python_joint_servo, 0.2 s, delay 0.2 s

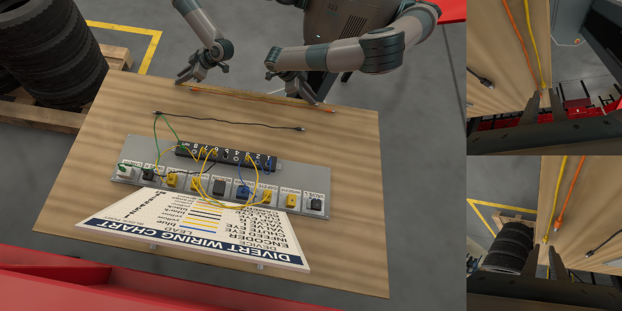R joints 113 71 -129 133 -126 107 -42, 460 -552 904, 16 -69 -71, 97 23 0, 24. L joints 113 -17 -118 105 -52 92 26, 343 -2 903, -15 69 -71, -98 -21 0, 24. Torso joints 632. Base. Camera 1068 -90 1773, -38 -13 -92, -37 93 2
right.servo_j([1.971, 1.232, -2.245, 2.323, -2.203, 1.867, -0.738])
right.gripper.move(0.024)
left.servo_j([1.967, -0.295, -2.064, 1.838, -0.900, 1.601, 0.450])
left.gripper.move(0.024)
torso.move(0.632)
base.move(0.000, 0.000, 0.000)

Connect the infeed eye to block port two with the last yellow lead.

right.servo_j([1.960, 1.229, -2.249, 2.318, -2.210, 1.858, -0.732])
left.servo_j([1.955, -0.298, -2.058, 1.859, -0.931, 1.606, 0.447])
left.gripper.move(0.021)
